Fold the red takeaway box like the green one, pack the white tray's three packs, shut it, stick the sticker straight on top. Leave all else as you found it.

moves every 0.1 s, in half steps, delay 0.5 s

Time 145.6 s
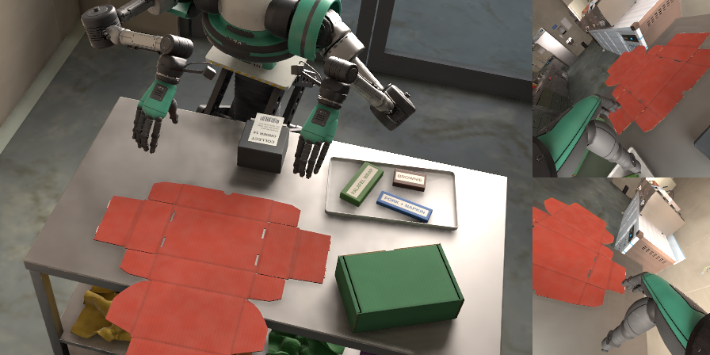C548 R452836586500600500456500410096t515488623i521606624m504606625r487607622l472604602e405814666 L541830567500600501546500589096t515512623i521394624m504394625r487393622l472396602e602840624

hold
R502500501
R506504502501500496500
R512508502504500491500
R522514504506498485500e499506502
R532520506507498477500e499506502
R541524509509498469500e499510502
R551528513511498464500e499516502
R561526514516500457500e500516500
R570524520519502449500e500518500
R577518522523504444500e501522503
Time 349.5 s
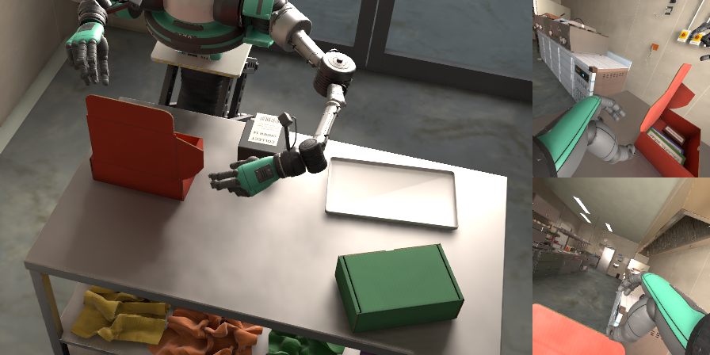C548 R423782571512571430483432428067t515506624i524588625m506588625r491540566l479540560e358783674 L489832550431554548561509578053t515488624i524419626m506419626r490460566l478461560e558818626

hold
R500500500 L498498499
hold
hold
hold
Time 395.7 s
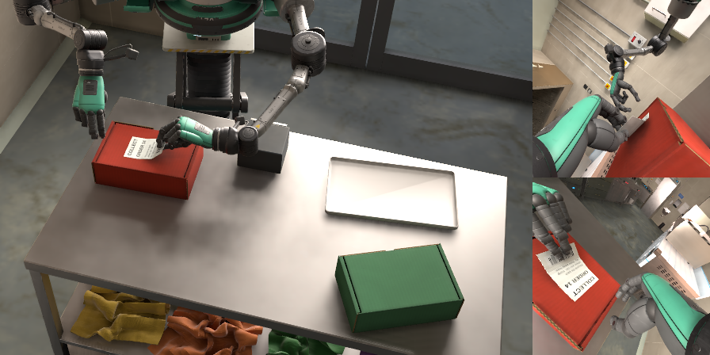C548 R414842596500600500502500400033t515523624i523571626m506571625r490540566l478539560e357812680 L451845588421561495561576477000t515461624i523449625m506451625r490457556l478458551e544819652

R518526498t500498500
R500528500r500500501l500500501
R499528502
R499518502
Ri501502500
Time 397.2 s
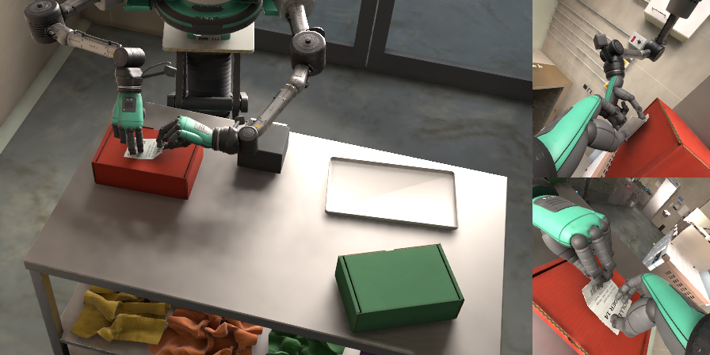C548 R435850592501600498502498400027t515525624i523567625m506568625r490540566l479539560e366814669 L451845588421561495561576477000t515462624i524448625m506450625r490457556l478458551e544820652

Lt499514499i500488500m500486500r500501504l500501503
Lt499512499i500492500r500503505l501502506
Ri501506501 Lt498508499i500497500r500502506
Lt498505500l500500503
Rt499498499i501506501 Ll500500502
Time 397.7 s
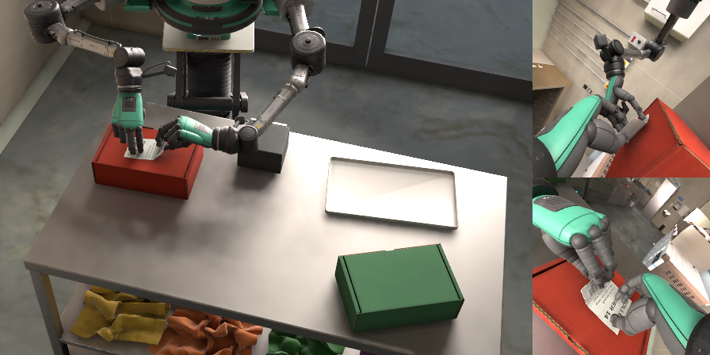C548 R435850592500600498502498400027t515526625i524567626m507568625r490540566l479539560e366814669 L451845588421561495560576477009t516468624i523443625m506445625r490457557l478459552e544820652

L508498496t498501500r500500502
Ri501507501 L513496494t498500500
Rt500500501 L515494493t498498500l501500501
R497516501504502501500t500501501m499500501 L517494494t498497501
Ri500505501 L517496494
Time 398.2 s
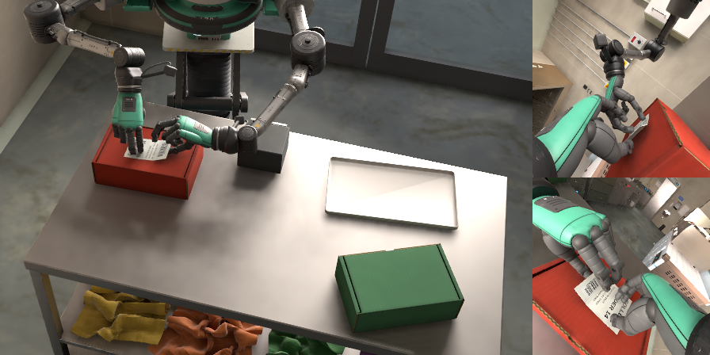C548 R435850592501600498502498400027t516526625i524567625m507569625r490540566l479539560e367814669 L451845589421561495560576477033t516481623i523433625m506433625r490460564l478461558e544820652

R496516500 L517496494t499497500
Ri499503501 L512500496t501496500
L510502497t501495500
Rm500499501 L510504495t501496500
Ri500502500m500499500 L510502495
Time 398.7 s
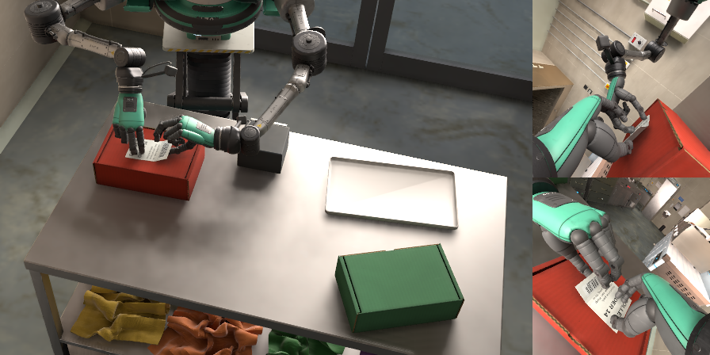C548 R435850592501600498502498400030t515525625i525570625m506569625r490540566l479539560e367814669 L453844588421561495560576477032t514480624i523433625m506433625r490460566l479461559e545819652

Rm501499500 L506502496
Rt501501499
hold
Ri499501500
Ri499500501
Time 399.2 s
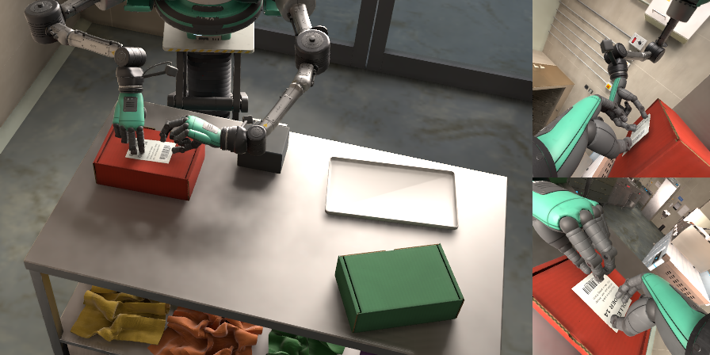C548 R435850592501600498502498400029t515525625i524570626m506569626r490540566l479539560e367814669 L457844587421561495560576477026t514474625i523433625m506433625r490460566l479461559e547819652

Ri499501500
Rt500504500i500498500m500498500r500500499l500500499
Rt500508499i499496499m500496499r500500497l500500497 L499502497
Rt500510498i499495499m499495498l501500497
Rt500507498m500497499r500500497
Rt500501500i500496500m500501500r500500497l501501497
Rt499491502i500499501m500505502r500500502l500500502
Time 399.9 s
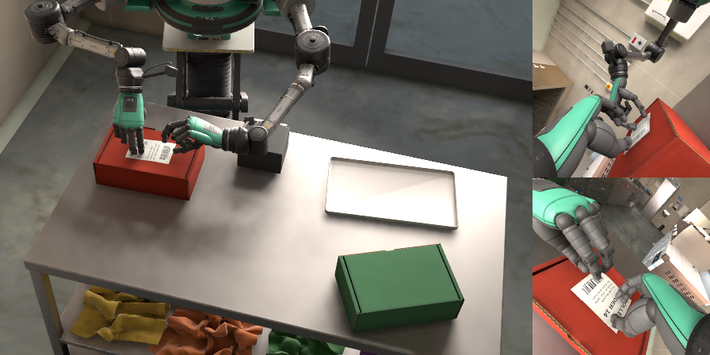C548 R435850592500600498502498400028t515526624i524570625m507568625r490540566l479539560e367814669 L457844587421561495560576477026t515474624i523433625m506433625r490460566l479461559e547819652

R497514503r500501503l500500502 L511500498
R499514502l500499503 L533500493
R502514501t500496501r500500502l500500502 L552500487
R502512501 L556500487
R502512501m500502500 L547504490
